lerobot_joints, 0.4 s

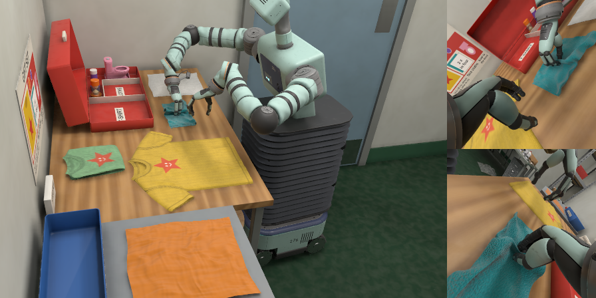R joints 88 61 -72 102 119 -58 -15, 529 -84 793, -1 0 -100, 11 99 0, 0, tips 13 35 103, 17 48 105, 3 47 104. L joints 86 57 -56 132 89 -108 108, 483 76 871, 0 -1 -100, -96 29 0, 45, tips 12 -10 105, 18 -68 105, 3 -68 105. Torso joints 120. Base. Camera 985 1469 1671, -34 -77 -55, -93 36 7
{"right_j1.pos": 87.9, "right_j2.pos": 60.8, "right_j3.pos": -72.3, "right_j4.pos": 102.4, "right_j5.pos": 119.1, "right_j6.pos": -58.0, "right_j7.pos": -15.0, "right_grip.pos": 0, "right_thumb_x.pos": 13.4, "right_thumb_y.pos": 35.0, "right_thumb_z.pos": 102.7, "right_index_x.pos": 17.2, "right_index_y.pos": 48.0, "right_index_z.pos": 104.6, "right_middle_x.pos": 3.2, "right_middle_y.pos": 47.4, "right_middle_z.pos": 104.1, "left_j1.pos": 86.3, "left_j2.pos": 56.8, "left_j3.pos": -55.9, "left_j4.pos": 131.8, "left_j5.pos": 89.3, "left_j6.pos": -107.7, "left_j7.pos": 107.5, "left_grip.pos": 56, "left_thumb_x.pos": 12.3, "left_thumb_y.pos": -10.1, "left_thumb_z.pos": 104.6, "left_index_x.pos": 18.1, "left_index_y.pos": -67.9, "left_index_z.pos": 105.2, "left_middle_x.pos": 3.2, "left_middle_y.pos": -68.4, "left_middle_z.pos": 105.3, "t1.pos": 120.0, "forward.pos": 0.0, "left.pos": 0.0, "turn_left.pos": 0.0}

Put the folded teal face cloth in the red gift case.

{"right_j1.pos": 89.4, "right_j2.pos": 61.6, "right_j3.pos": -71.8, "right_j4.pos": 102.9, "right_j5.pos": 120.7, "right_j6.pos": -59.5, "right_j7.pos": -14.0, "right_grip.pos": 0, "right_thumb_x.pos": 14.4, "right_thumb_y.pos": 42.4, "right_thumb_z.pos": 100.0, "right_index_x.pos": 17.3, "right_index_y.pos": 41.2, "right_index_z.pos": 102.5, "right_middle_x.pos": 3.3, "right_middle_y.pos": 45.5, "right_middle_z.pos": 103.3, "left_j1.pos": 86.3, "left_j2.pos": 56.8, "left_j3.pos": -55.9, "left_j4.pos": 131.9, "left_j5.pos": 89.4, "left_j6.pos": -107.8, "left_j7.pos": 107.7, "left_grip.pos": 57, "left_thumb_x.pos": 12.4, "left_thumb_y.pos": -10.2, "left_thumb_z.pos": 104.6, "left_index_x.pos": 18.0, "left_index_y.pos": -67.9, "left_index_z.pos": 105.2, "left_middle_x.pos": 3.2, "left_middle_y.pos": -68.3, "left_middle_z.pos": 105.3, "t1.pos": 120.0, "forward.pos": 0.0, "left.pos": 0.0, "turn_left.pos": 0.0}
